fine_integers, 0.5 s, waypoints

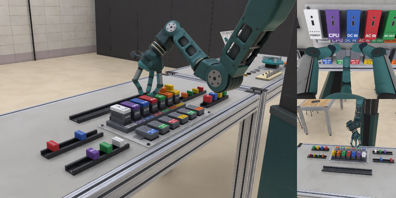R 467 233 938, 13 8 -99, 8 -99 -7, 30, tips 0 -24 152, 20 11 152, -20 11 152. Base. Camera -532 512 1245, 91 -26 -31, -27 -96 2
46736,23345,93758,-30533,-1224,-2007,2956,0,-2365,15209,1990,1149,15183,-1958,1131,15183,0,0,0

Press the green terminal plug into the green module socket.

31987,35459,93356,-30285,-1169,-2464,3160,0,-2435,15233,2108,1255,15226,-2119,1204,15184,-3,0,2
